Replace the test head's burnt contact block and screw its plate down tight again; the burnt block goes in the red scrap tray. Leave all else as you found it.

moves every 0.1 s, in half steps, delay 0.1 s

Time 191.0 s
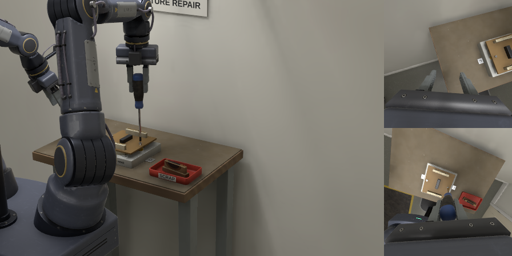C521 R462641677500600499600500496029e433569605 L398665713534591525560500420058e328571654

R499498497500388500500
R499498497500390500500
R499498497500386500500
R500498496500388500500
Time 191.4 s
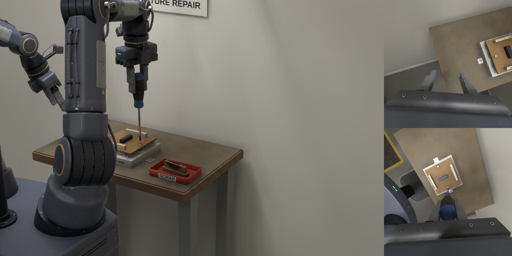C521 R461641677500600500578500563029e440567602 L398665713534591525560500420058e328571654

R500500496500390500500
R500500496500388500500
R500498496500386500500
R500498496500386500500
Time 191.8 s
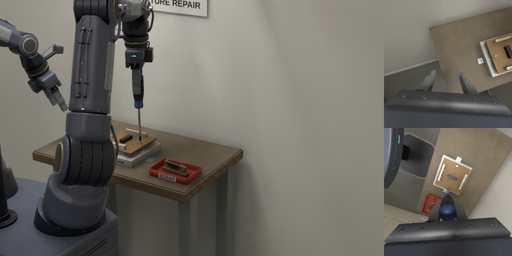C521 R461641676500600500507500600029e447567600 L398665713534591525559500420058e328571654

R500498496500388500500
R500498496500386500500
R502498497500390500500
R502498497500388500500
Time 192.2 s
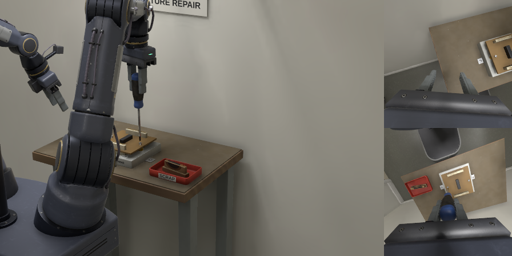C521 R461641676500600500423500563029e454567599 L398665713534591525559500420058e328571654

R502498497500386500500e518504501
R501498498500386500500
R501498498500386500500
R501500498500386500500
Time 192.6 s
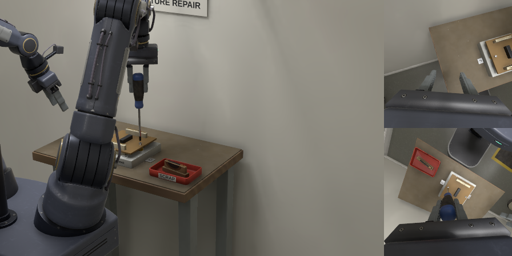C521 R462641676500600500401500485029e458568599 L398665713534591525559500420058e328571654

R501500498500386500500
R501498498500390500500
R501498498500390500500
R501498498500388500500
